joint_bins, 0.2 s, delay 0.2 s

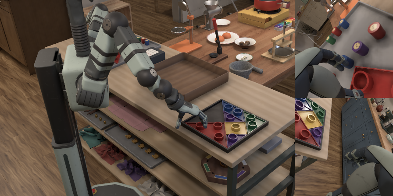R joints 157 -4 -48 126 -42 -5 -22, 433 -356 205, 0 0 -100, 100 0 0, 81, tips 13 -10 103, 18 89 104, 3 90 105, -11 90 102. L joints 150 65 -93 66 -56 -2 -14, 170 769 62, 2 2 -100, -75 -66 -3, 50, tips 13 -8 105, 20 -71 106, 5 -71 105, -8 -34 56. Torso joints 736. Base. Camera 225 -1462 1039, 4 85 -53, 99 -10 -9

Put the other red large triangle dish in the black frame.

128 128 128 128 128 128 128 255 128 128 128 128 128 128 128 128 128 128 128 128 128 128 128 128 128 128 128 159 128 128 128 128 128 128 128 128 128 128 128 128 128 128 128 128
